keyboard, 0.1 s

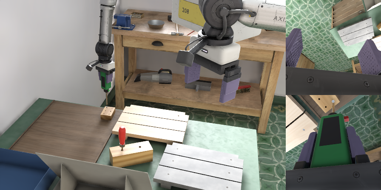R -185 865 1682, 0 100 0, -78 0 62, 42. L 149 355 667, 0 100 0, -60 0 80, 94. Base. Camera 1088, 1 50 87, 100 -2 0

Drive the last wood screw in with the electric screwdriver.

R> f3 x10
